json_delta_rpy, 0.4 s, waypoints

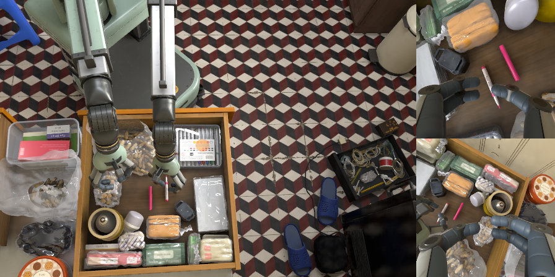R 506 -501 214, 32 -32 -89, -32 -92 22, 17, tips 0 -17 130, 12 16 131, -12 16 131. L 592 -382 46, 32 -32 -89, -92 -34 -21, 17, tips 0 18 130, 12 -16 130, -12 -16 130. Camera 813 -567 1268, -18 31 -93, 75 66 8

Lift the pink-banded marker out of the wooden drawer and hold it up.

{"right": {"position": {"x": 0.0, "y": 0.0, "z": -0.2}, "thumb": {"thumb_x": 0.0, "thumb_y": -0.1, "thumb_z": 0.0}, "index": {"index_x": 0.0, "index_y": -0.2, "index_z": -0.2}, "middle": {"middle_x": 0.0, "middle_y": -0.2, "middle_z": -0.2}}, "left": {"position": {"x": 0.5, "y": -3.5, "z": -8.1}, "rotation": {"roll": 0.0, "pitch": -0.2, "yaw": 0.0}, "thumb": {"thumb_x": 0.0, "thumb_y": 0.2, "thumb_z": 0.1}, "index": {"index_x": 0.0, "index_y": -0.3, "index_z": 0.2}, "middle": {"middle_x": 0.0, "middle_y": -0.3, "middle_z": 0.1}}}
